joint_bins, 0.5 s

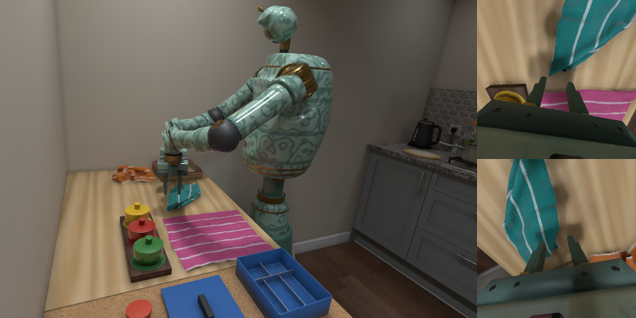R joints 48 10 -66 75 78 -108 -4, 448 -47 86, 1 -1 -100, 100 7 1, 42. L joints 56 28 -82 86 88 -94 2, 433 130 84, -2 -1 -100, -100 -7 2, 40. Torso joints 452. Base. Camera 351 1169 537, -15 -95 -28, -99 12 10

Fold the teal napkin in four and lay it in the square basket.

117 118 123 94 101 167 99 97 112 113 126 92 103 156 104 99 128 128 128 128
